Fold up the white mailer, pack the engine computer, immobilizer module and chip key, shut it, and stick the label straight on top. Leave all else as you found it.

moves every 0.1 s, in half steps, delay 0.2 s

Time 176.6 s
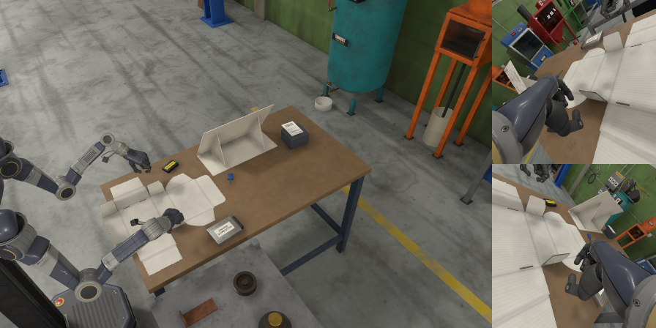C544 R410819487505598520524480595011t517528607i517565608m506543574r490540566l479540560e345802410 L363818567520598495405521525011t518472607i517434608m506456574r490459566l479461560e276806534

R496496498 L496496498
hold
hold
R495512461 L462512515
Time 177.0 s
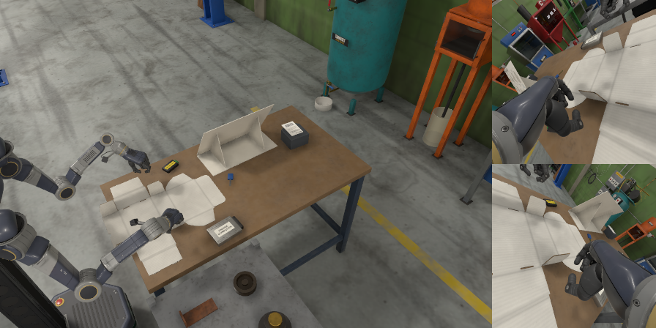C544 R409818487505598520524480595011t517528607i517565608m506543574r490540566l479540560e345802410 L362818567520598495405521525011t518472607i517434608m506456574r490459566l479461560e275806534

R491526422 L428526529
R489532408 L413530536
R489532410 L413530534
R491536412 L417536534
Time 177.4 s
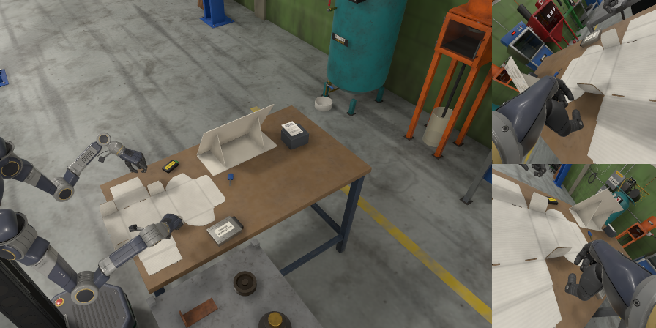C544 R408822476505598520524479595011t517528607i517565608m506543574r490540566l479540560e338806406 L352821571520598495405521524011t518472607i517434608m506456574r490459566l479461560e270808532

R494540417 L423542533
R494552435 L438554527
R493564455 L455562519
R497562477 L477562509
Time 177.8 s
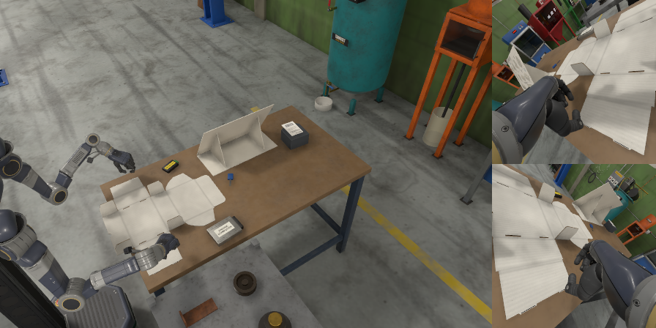C544 R406830458505598520524479595011t517528607i517565608m506543574r490540566l479540560e329809404 L335830579520598495405521524011t518472607i517434608m506456574r490459566l479461560e264811529

R499552492500500500500 L492552503
R498540500 L498542500
R498530500 L500530498
R498516502 L500516496
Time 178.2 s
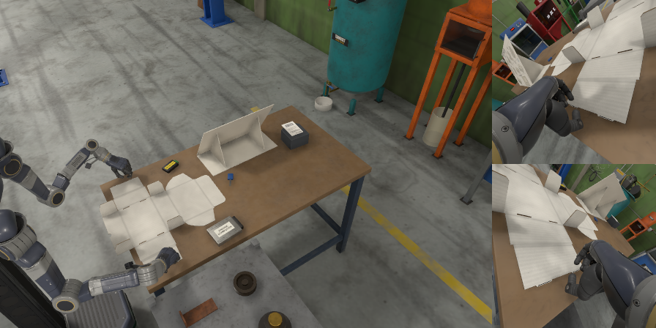C544 R406843453505598520524479595011t517528607i517565608m506543574r490540566l479540560e326811405 L331843581520598495405521525011t518472607i517434608m506456574r490459566l479461560e262811527

R496506503 L501504494
R488504515e494502497 L508500485
R485502524 L515500476
R488496519 L510494481t500500499
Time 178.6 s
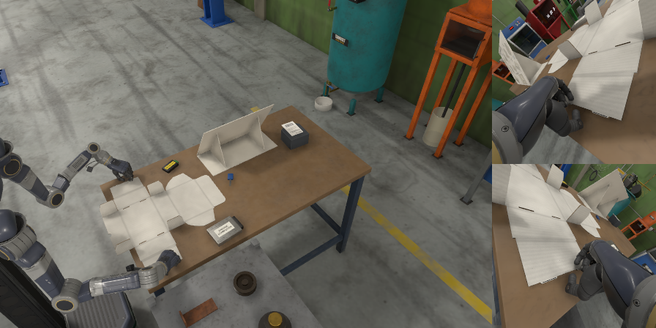C544 R406846454505598520524479595011t516528606i517565608m506543574r490540566l479540560e325811405 L331846580520598495405521525011t517472607i517434608m506456574r490459566l479461560e262812526

R488490513t503501500 L505486489
R491482511t505502499 L503478490t504497498
R491472511t506503498 L503470488t505497498
R488460515t507504497 L506460485t506496497
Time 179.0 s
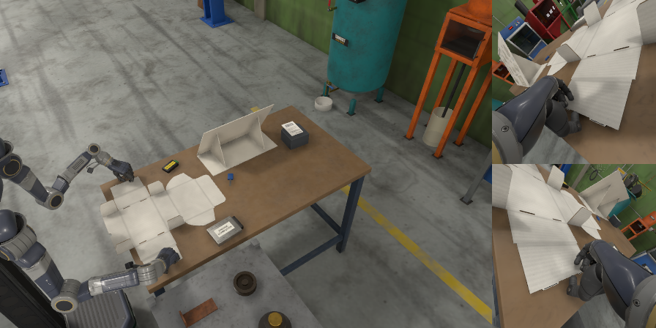C544 R405844456506598520524480595014t513526608i517565608m506543574r490540566l479540560e325811405 L333844578520598496405520524014t513474608i517434608m506456574r490459566l479461560e262812525

R484456516 L508456483t507496497
R486472514t508505497 L506472485t507495498
Lt506496499
Rt506504498 Lt505496499
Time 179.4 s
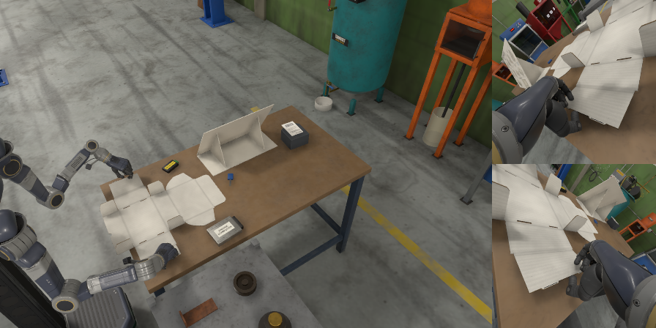C544 R404836458506598520524479595013t516527606i517565608m506543574r490540566l479540560e326811405 L334835576520598496405520525012t516473605i517434608m506456574r490459566l479461560e262812526

hold
Rt505504499 Lt505497500
Rt505503500
Lt505498501
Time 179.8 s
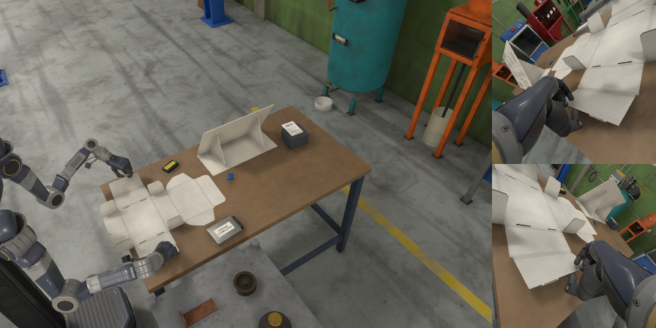C544 R404836458506598520524479595011t518529604i517565608m506543574r490540566l479540560e326811404 L334835576520598496405520524011t517471604i517434608m506456574r490459566l479461560e262812526

R493502509t504502501
R486490518t504501502 L506490485t505498502
R476474529 L513474477t505499502
R471466541 L518466468
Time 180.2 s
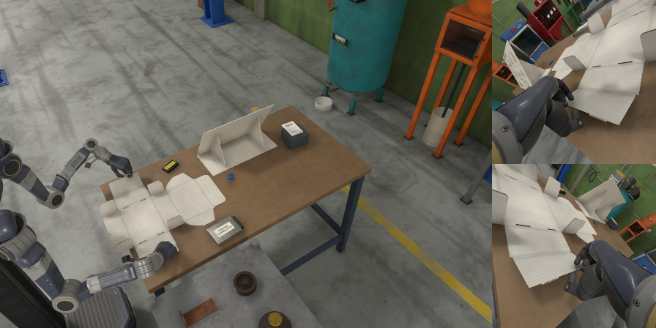C544 R403834458506598520524479595010t518529605i517565608m506543574r490540566l479540560e326811404 L334834576520598495405521524011t518471605i517434608m506456574r490459566l479461560e263812526

R468468546t504501502 L521468458
R463476552t503500503 L526474449t502499501
R465478554t497498501 L531480445t497501500
R463494556t496498500 L531494441t496501500
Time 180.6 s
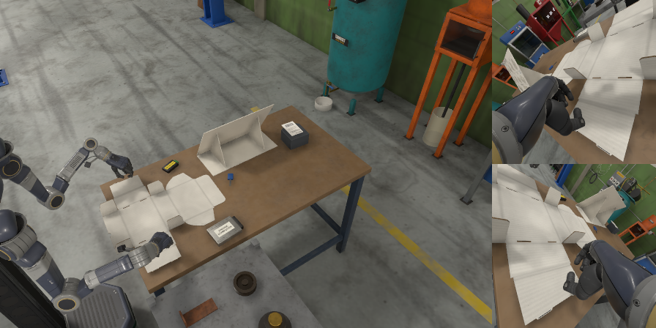C544 R398828467505598520524479595009t522530607i517565608m506543574r490540566l479540560e326811406 L339827568520598495405520525010t522470607i517434608m506456574r490459566l479461560e263812524

R465510552t497499499 L531510443
R468530546 L528530451
R473544541 L523546459
R478550534 L518550466
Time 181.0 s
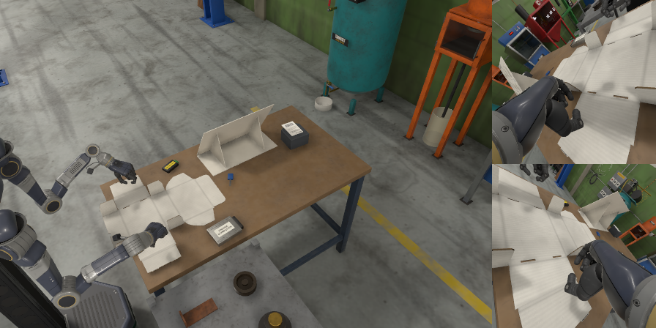C544 R391830479505598520524479595011t518529607i517565608m506543574r490540566l479540560e322812409 L346829556520598495405520525011t518471607i517434608m506456574r490459566l479461560e261813519

R483546526 L514544471
R488536517 L508536481
R493528509 L505528491
R496516503 L500516496
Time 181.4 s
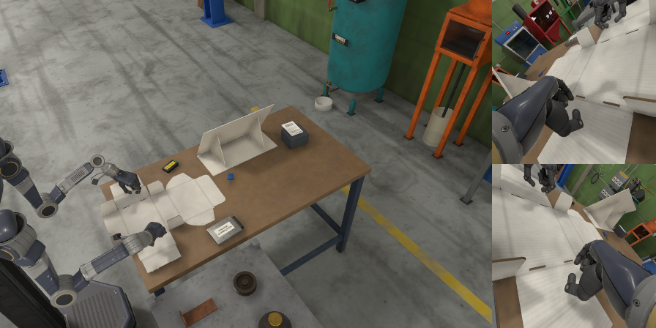C544 R387840485505598520524479595011t518529606i517565608m506543574r490540566l479540560e317813411 L349839550520598495405520525011t518471607i517434608m506456574r490459566l479461560e258814515

L498504498
R500468496 L496470502
R503428492 L493430505
R493406493494500501500e544490489 L484418502506510501500
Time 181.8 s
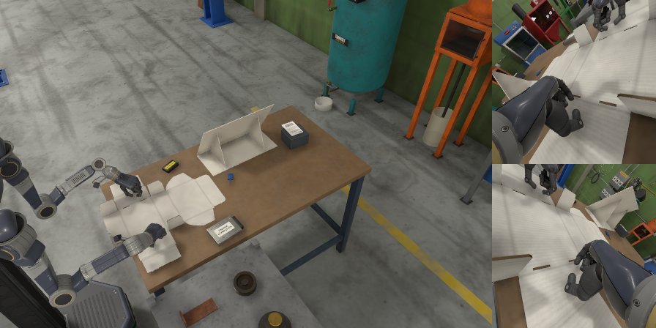C544 R387840486505598520524479595011t518529606i517565608m506543574r490540566l479540560e317813411 L349839549520598495405521525011t518471607i517434608m506456574r490459566l479461560e258814515

R476402501487500505500 L471426492512524499500
R459414523483500504500 L463434485514530500500
R447434552481500506500 L464436483514530502500
R443460572479500506500 L460446479514532502500
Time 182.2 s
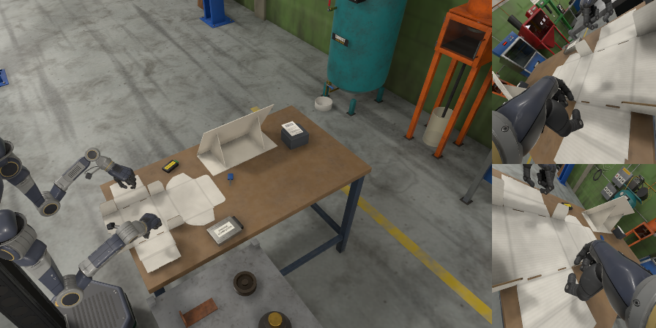C544 R382820487503599513524487596011t518529606i517565608m506543574r490540566l479540560e328811410 L344823548520598500410519539011t518471607i517434608m506456574r490459566l479461560e261814518

R442480582481500504500 L457458473514532502500
R459490557490502503500 L454474462514532502500
R483496522 L450488452514532502500
R496498500 L448496445514532502500
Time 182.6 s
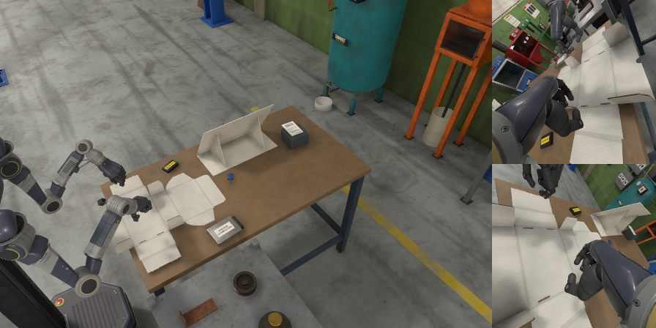C544 R371814501500600500525500597011t518529606i517565608m506543574r490540566l479540560e340806417 L335814543520598506421512560011t518471607i517434608m506456574r490459566l479461560e261813520

L447500443514532502500
L447502443514532502500
L448502445512530501500
L466500464508520501500
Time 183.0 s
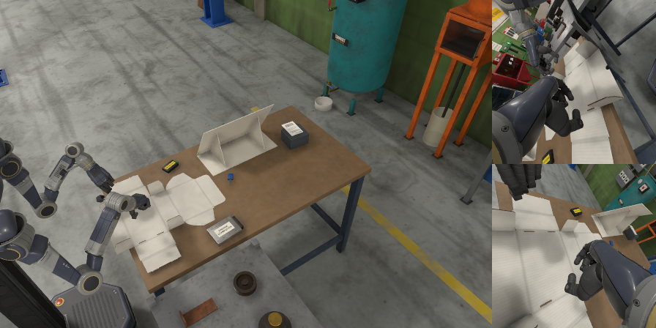C544 R371814501500600500525500597011t518529606i517565608m506543574r490540566l479540560e340806418 L324813532522597512438504578011t518471607i517434608m506456574r490459566l479461560e256814513

L486500486
hold
hold
hold
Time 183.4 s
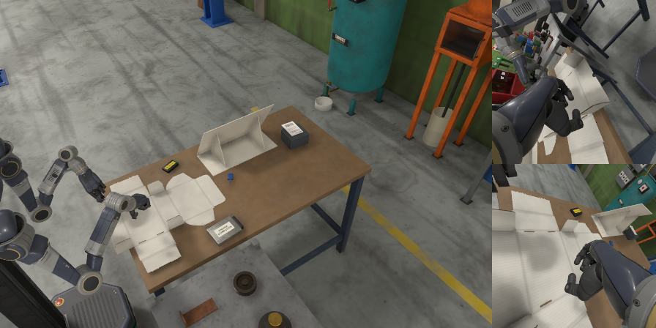C544 R371814502500600500525500597011t518529606i517565608m506543574r490540566l479540560e340806418 L320814527523596514445501584011t518471607i517434608m506456574r490459566l479461560e253815510

hold
R498500498 L500500498
R500500498
hold
hold
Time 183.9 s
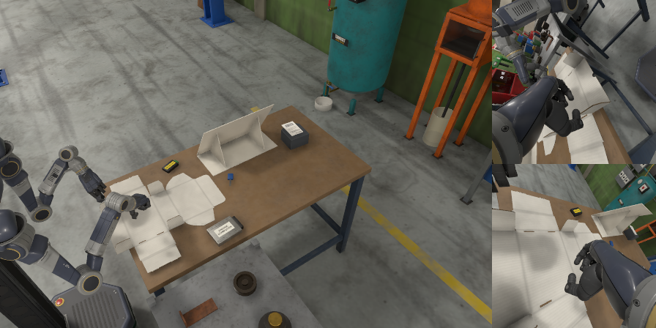C544 R371814501500600500525500597011t518529606i517565608m506543574r490540566l479540560e340806418 L320814527522597513445501584011t518471607i517434608m506456574r490459566l479461560e253815511

L498500500
hold
Lt499501500i500499501
Lt500505507i499493509m500499506r500501502
Lt500518515i499480516m498490529r500502518l501502510
Lt500531516i501468514m498463547r497481546l500495533
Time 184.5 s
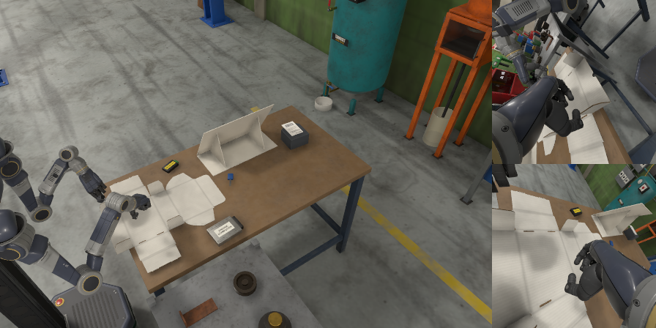C544 R371814501500600500525500597011t518529606i517565608m506543574r490540566l479540560e340806418 L320814527522597513445501584012t518472607i517433609m506456575r490459566l479461560e253815511

Lt500531508i503473506m498441539r495445551l495466546
Lt498521501i505486500m500457519r497442533l491438531
Lt497510499i503493499m501476502r501460508l494444507
Lt498505499i502496499m500489500r502480498l497469493
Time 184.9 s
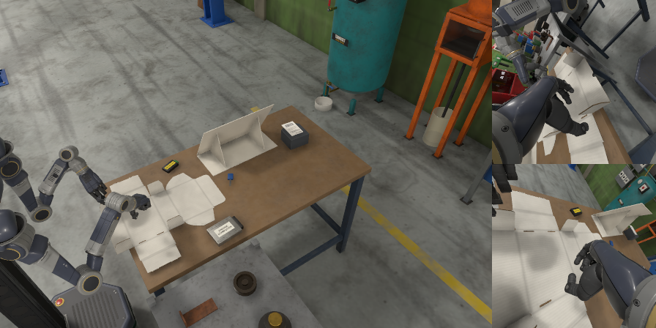C544 R371814501500600500525500597011t518529606i517565608m506543574r490540566l479540560e340806418 L320814527522597513445501584085t518505624i518399625m504410625r486425621l477441605e253815511

Lr501489498l500490495
hold
hold
Ri500501500
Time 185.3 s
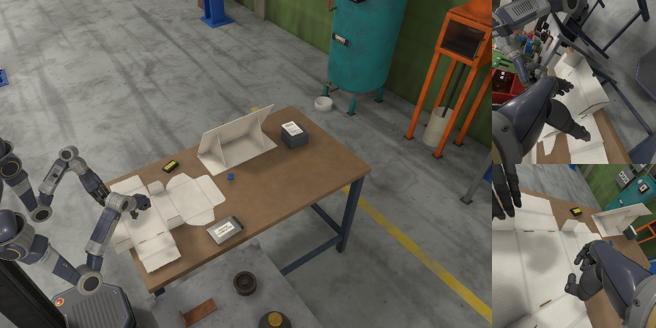C544 R371814501500600500525500597011t518529606i517565608m506543574r490540566l479540560e340806418 L320814527522597513445501584096t515512623i521394624m504394626r488394622l472397603e253815511

Rt500496505i499505507m500500505r500499501
Rt500485514i499517515m499504522r499499515l501497506
Rt499473517i501530515m498527543r498512541l500501528
Rt498467510i503529508m498550542r496545552l496526546
Rt498475503i505517502m499556525r498561536l492556537
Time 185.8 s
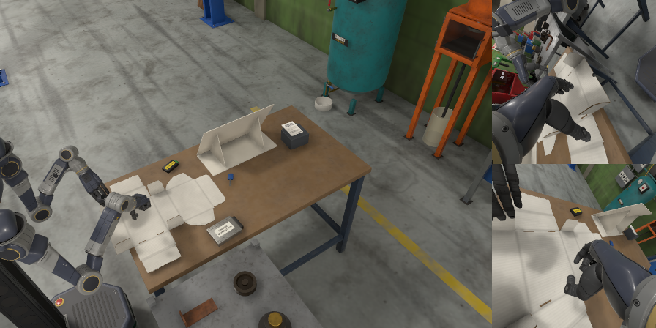C544 R371814501500600500525500597028t518519617i516579621m506545591r490538577l480537564e340806418 L320814527522597513445501584096t515512623i521394624m504393626r488393622l472396602e253815511

Rt498487499i503507500m500532506r499551512l493557514
Rt499495499i502504499m500516500r501524500l496538495
Rr500510498l500516494
Rr500504499l500507496
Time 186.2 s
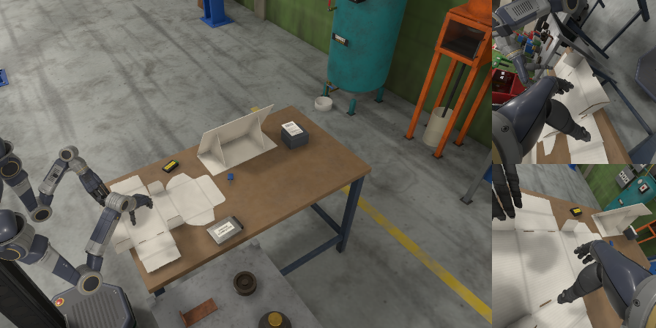C544 R371814501500600500525500597096t515489623i521603625m504601625r487601623l472594607e340806418 L320814527522597513445501584096t515512623i521394624m504393626r488393622l472396602e253815511

hold
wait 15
Lm500503500
Li498500500m500524497r500513502l501503502
Li496500500m501552480r500540494l503527507
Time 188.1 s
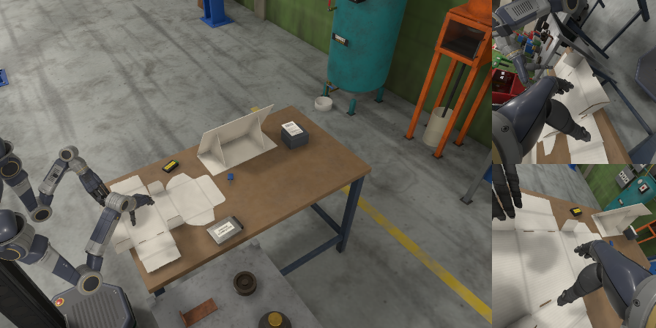C544 R371814501500600500525500597096t515488623i521606624m504606626r487607622l472602603e340806418 L320814527522597513445501584096t515512623i521394624m504393626r488393622l472396602e253815511

Li495500500m502552461r501560468l506556494
Lm502533459r502549450l507558464
Li498500500m501512474r502522454l504533455
Lr501504480l500506469
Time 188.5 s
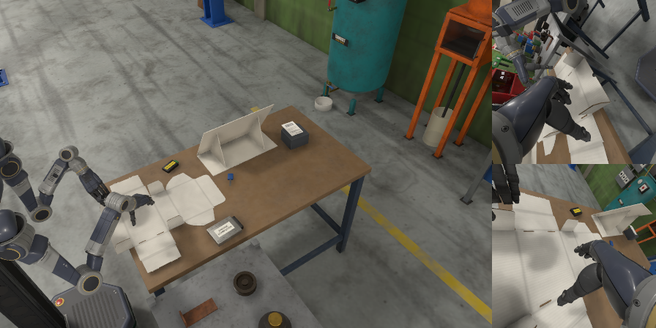C544 R371814501500600500525500597096t515488623i521606624m504606626r487607622l472602603e340806418 L320814527522597513445501584074t515512623i517395624m505450595r489449601l476443603e253815511

Lm500501494l500499487
Lm500500495r500500498
Ri499500500m500498500 Lr500500496l501500497
Ri498500500m500477498r500487501l500499500 Lr500499497
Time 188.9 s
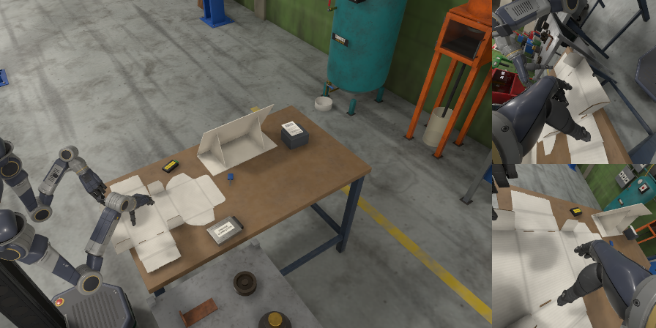C544 R371814501500600500525500597096t515488623i521606624m504606626r487607622l472602603e340806418 L320814527522597513445501584072t516512623i515394624m506457576r490460570l478461562e253815511

Ri496500500m501449480r500460494l502474506
Ri495500500m502448461r502439468l506446492
Rm502467458r503451450l507443464
Rr502478457l503468455
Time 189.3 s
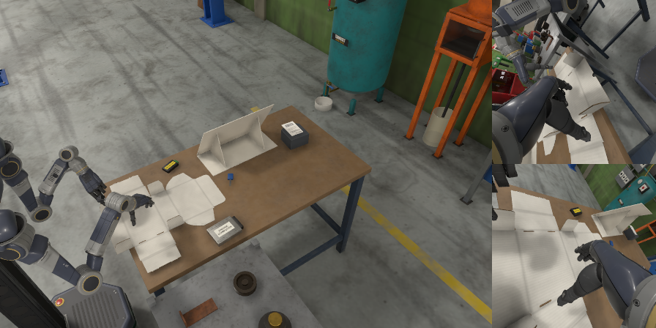C544 R371814501500600500525500597082t515488623i518606624m504565614r487575619l474584610e340806418 L320814527522597513445501584072t516512623i515394624m506457574r490460566l479461560e253815511

Rl501492469
Rm500499494l500500489
R498500498t500501500i500498500m500499495r500501496l500501494 Lt500496501i500502500
R514502471504500498500t500510501i500490501 L506502521496490500500t500485502i500510502
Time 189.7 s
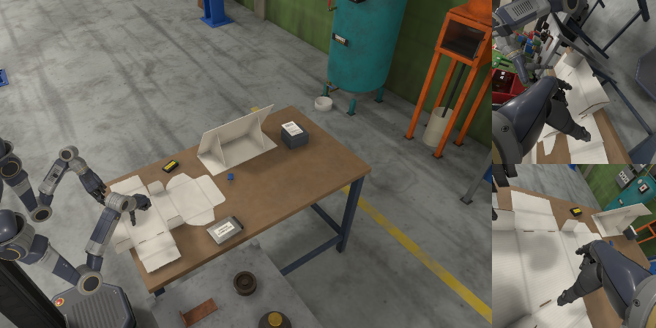C544 R371814501500600500525500597071t515488623i515604624m506544579r490540570l478538564e340806418 L320814527522597513445501584072t516512623i515394624m506457574r490459566l479461560e253815511

R536504434508500497500t500514501i500488500m500500499 L512504554488476499500t500484499i500513501
R549506409512500497500t500514499i500491499 L515504572484468498500t499487496i499515495
R550508405512500497500t500512493i500490489l501500500 L517504577484466500500t499491490i499512490
R550508405510500497500t500513485i500488483 L517504577484464500500t501489484i501513483
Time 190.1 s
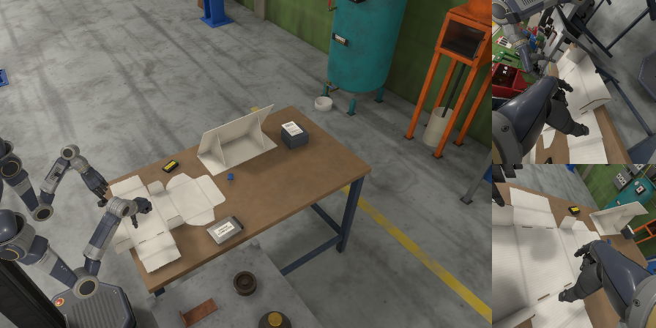C544 R377815492501600504526495597053t515500624i515591625m506543574r490540566l478539560e333809412 L322815535521597510436506576050t516497624i515407625m506457574r490459566l479461560e256814514

R552508406510498497500t501510485i501490485 L517506577484464500500t501490487i501511488
R552510408512500497500t501510489i501491492e483502476 L515506576484464498500t501488492i502510494
R553514410512500497500t501511495i501490498 L515506576486466498500t500490498i501509499e508494533
R554530420508500497500t500507499i500495500 L513508574486466500500t501490499i501505499
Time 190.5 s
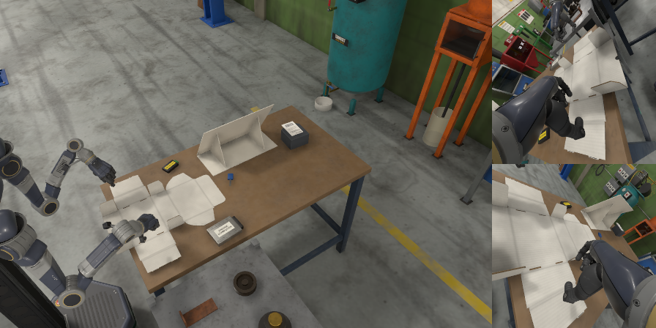C544 R388817472503599514525486596030t516515609i516577609m506544574r490540566l479539560e326811406 L326816551519598503418515555028t516483608i516424608m506457574r490459566l479461560e260813520

R558550435506500499500t501508500i501495500 L512512570484466500500i501505500
R554570456502500498500t500499500i500499499 L512526570488472499500t500502499i501504499r500500499
R544582473t500502498i501492497m500500498r500500498l500500498 L511544574494482499500t500506500i500501500
R526580487t500501500i500497500m500500499r500500499l500501500 L508566565498492500500t500500501i500501500
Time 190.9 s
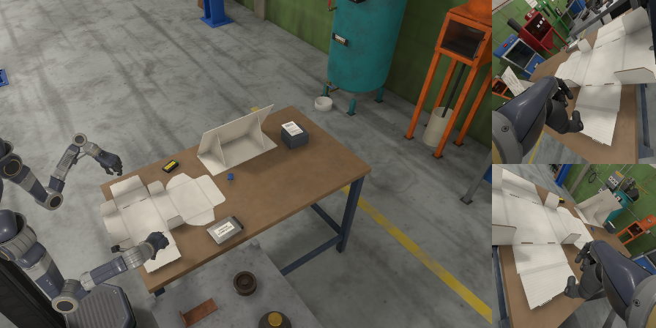C544 R401825456505598521525479595015t517526607i517569608m506544574r490540566l479539560e327810404 L329819567519598495407520531013t517472606i518432608m506457574r490459566l479461560e262812526

R509568495t500503500i500499501m500500501l500500501 L504582553t501497500
R500554500t500503500i500497500m500500501l500500501 L500582532t501496500
R498540500t500499500i500500501r500500501 L500570514t500494498i501507498m500500499l500500499
R498522500t501500500 L500556502t499500500i500501500m501500500
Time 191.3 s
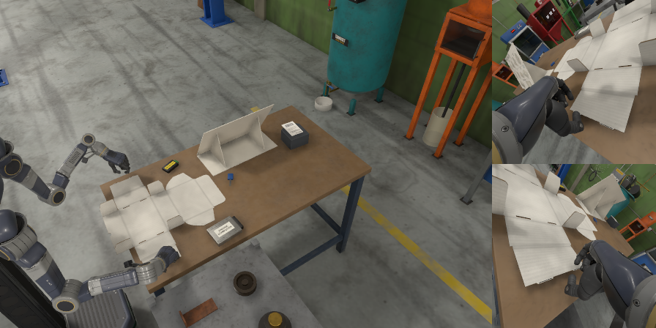C544 R406842454505598520525479595012t517527606i517565607m506543574r490540565l479539560e326811404 L331834580520598494405521525013t517474607i518434608m506457574r490460566l479461560e263811529

R498508500i500502501 L498542498t500501500m500500501l500500501
R496506500i500502500 L498526496t500501501i499497501r500500501l500500501
R496506503t500500501 L501510494
R490504513i499501500 L508502487
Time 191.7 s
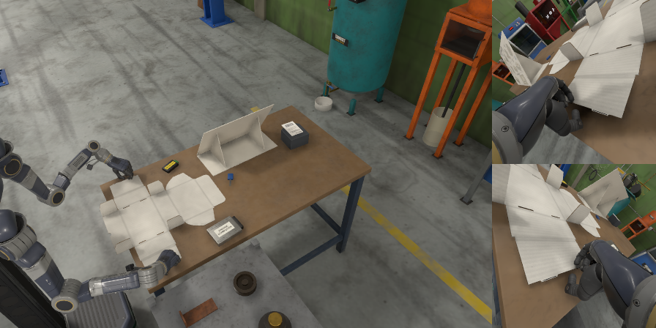C544 R406846454506598520525479595011t517528606i518565608m506543574r490540566l478539560e325811405 L331845581520598495405521525011t517472606i518436607m506457574r490460566l479461560e262811528

R483504524t501500501 L513502475
R485500522 L511496477i500499500
R491492511 L505490489t501500500
R491484509t503501500i500499500 L503480490
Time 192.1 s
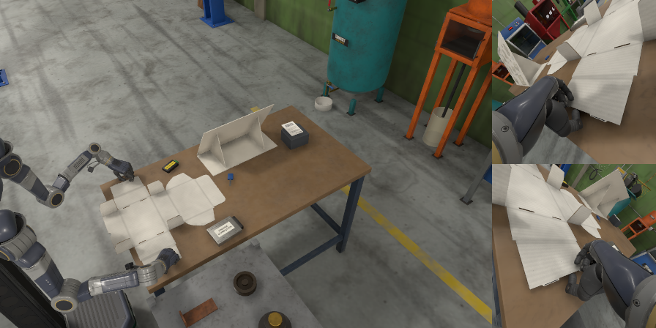C544 R404846456506598519525480595012t516528607i517566608m506543574r490540566l478539560e324811406 L333846579520598496405520525011t516472607i517435608m506457575r490460566l479461560e262812526

R491474509t504502499 L503472488t503499499
R488464513 L506466485t504499499i500501500
R486458518t505503499 L508460481
R483458524 L511458473
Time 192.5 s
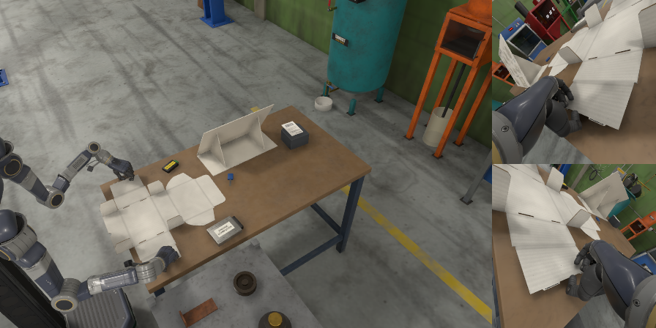C544 R404842457506598520525480595013t515526607i517566608m506543574r490540566l478539560e324811406 L333841578520598495405520525012t515472607i518434608m506457575r490460566l479461560e262812526

R478462530t505504499 L516462470t505498499
R473466537t505504499 L519466462
R471470543 L521470456
R468478550t505503500e496500502 L526476451t504499501
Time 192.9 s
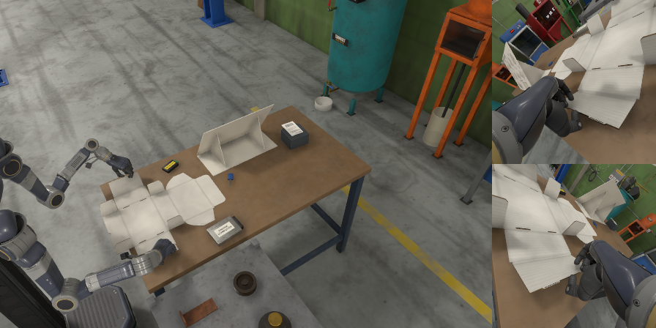C544 R401833461506598520525479595012t516527606i517566608m506543574r490540566l478539560e325811406 L336832574520598496405520525011t517472606i518434608m506457575r490460566l479461560e263812526

R465482552 L529482445
R463492554t503503500m500500501 L531494441t501499501
R463508556t503504499 L531508441
R465524552 L526524449t500499500
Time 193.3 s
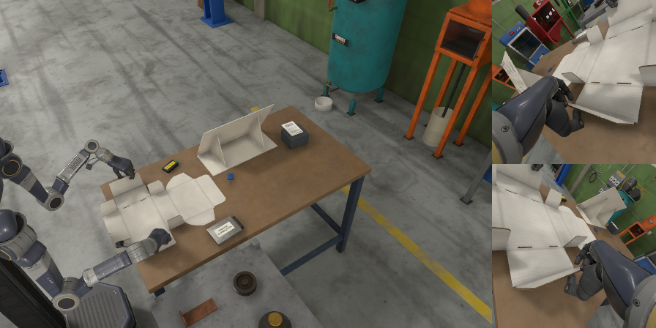C544 R395828472506598520524479595012t518528607i517565608m506544574r490540566l478539560e324812407 L342828563520598495405520525011t519472606i518434608m506457574r490460566l479461560e262813522

R470536545 L523536457
R476542535t501501500 L519542464t500499500
R480544530 L516544470
R487538521i500497498 L511540479
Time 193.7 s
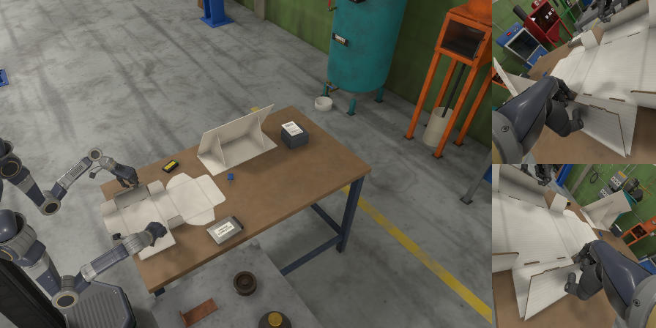C544 R389834482505598519524480595012t517529605i517568609m506543574r490540566l478539560e320813410 L348834553519598495405520526011t516471606i518433609m506457575r490460566l479461560e260814517

R493532511i500495497 L505532489
R498522504t504500503i500495496 L502518496
R500512500t503499503 L500508498t500501501
Rt503498505i500496497
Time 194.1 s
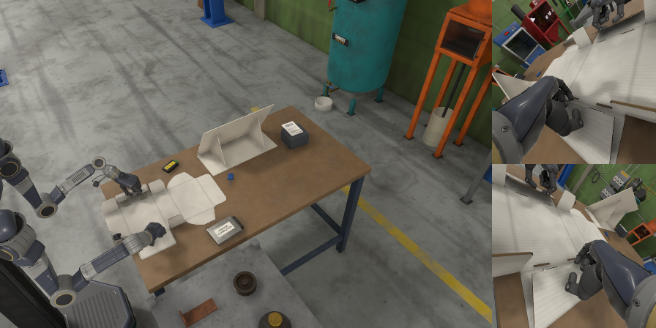C544 R387841486505598519524480595010t517531603i517567609m506543575r490540566l478539560e318813411 L350841549520598495405520525010t519470606i518434608m506457575r490460566l479461560e258814515

Ri500495497 Lt499502501
Rt503497506
hold
Rt503496505i500494496 Lt499503501
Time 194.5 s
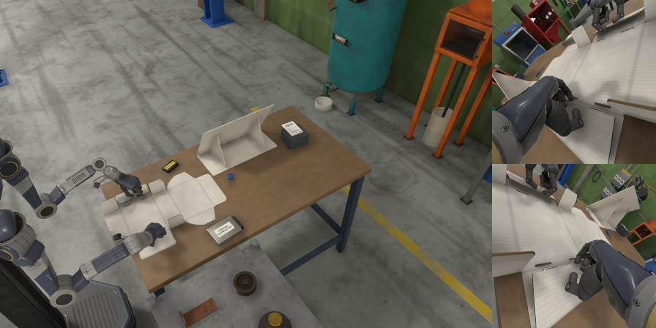C544 R386842486505598518524481595010t517531604i517568609m506543575r490540566l478539560e318813411 L350842549520598495405520525010t518470606i518434608m506457575r490460566l479461560e258814515

R503478494t503496506 L498472504t498503501
R505438491t503495506 L495434507
R495410493500502500500i500494496 L484418502504508498500t499502501
R478400499492502503500i500496496 L471424490510522499500
R459412521485502504500i499500500 L463432485514530500500t500500501
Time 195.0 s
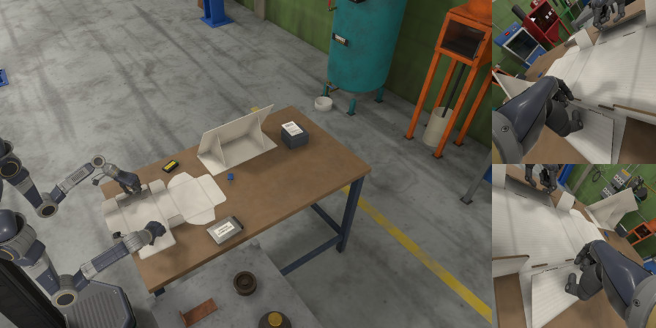C544 R387833485505598518524481595012t519527608i518564607m506543574r490540566l478539560e322812410 L349833550520598495406520526012t517473607i518434608m506457575r490460566l479461560e260814517

R448432548481500504500t499501499i499503503 L464436483514532502500t501499500
R443456570481500504500t498502497i499504503e573472525 L462446479514530502500t501498499
R444476582483500504500t498502497 L459456475514530500500
R458490559488500503500 L454472462514532502500
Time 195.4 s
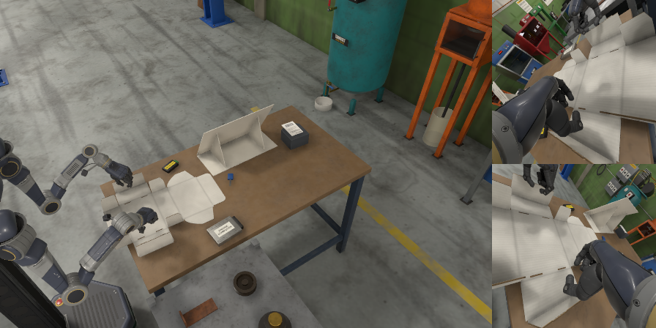C544 R378816492502600507525493597013t519526609i518564607m506543574r490540566l478539560e335808413 L342819547520598501413517547012t517473607i518434608m506457575r490460566l479461560e262813521

R481494524 L450486452514532502500
L448496445514532502500
R498498496 L447500443514532502500
L446500445514532502500
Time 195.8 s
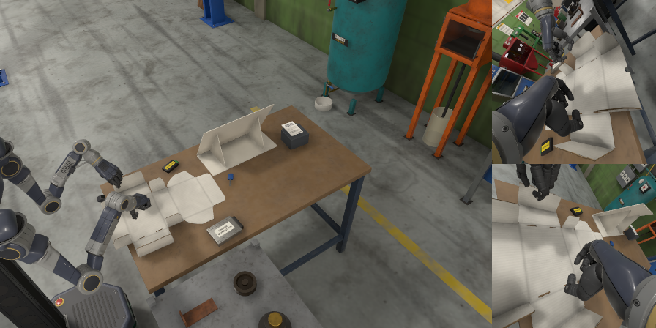C544 R371814502500600499525501597012t518528606i517566608m506543575r490540566l478539560e341805418 L332814539520598508427510567011t517472607i518434608m506457575r490460566l479461560e259814518

L448502447514530500500
L464502461510522501500
L484500482
hold
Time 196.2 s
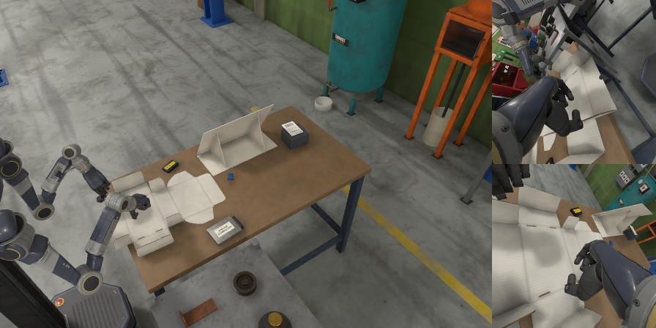C544 R371814502500600500525500597012t518528606i517566608m506543575r490540566l478539560e341805418 L321814528523596513444502583011t517472607i518434608m506457575r490460566l479461560e253815511

hold
hold
hold
Li500500501
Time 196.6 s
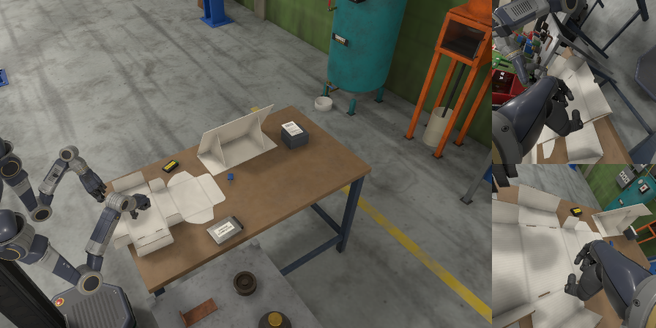C544 R371814502500600500525500597012t518528606i517566608m506543575r490540566l478539560e341805417 L320814527522597514446501584011t517472607i518434608m506457575r490460566l479461560e253815511

Lt501503505i499494508m500499506r500501502
Lt501516515i499481516m499496524r500501516l501503507
Lt500529517i502469515m498472544r498482545l500497531
Lt500532510i504470506m499448541r497451551l496469546
Lt498523502m499449523r497439533l490439533
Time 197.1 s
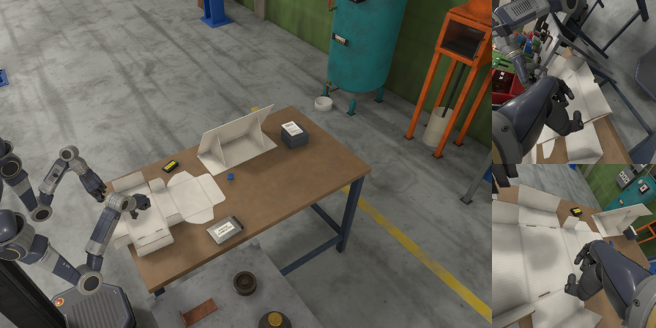C544 R371814502500600500525500597012t518528606i517566608m506543575r490540566l478539560e341805417 L320814527522597513445501584029t518482618i516419622m505455593r490462578l480463565e253815511

Lt497511499i502493498m500471505r500453509
Lt497505499m500484500r501481499l499467495
Lr500491499l501489496
Lr500496499l501495497
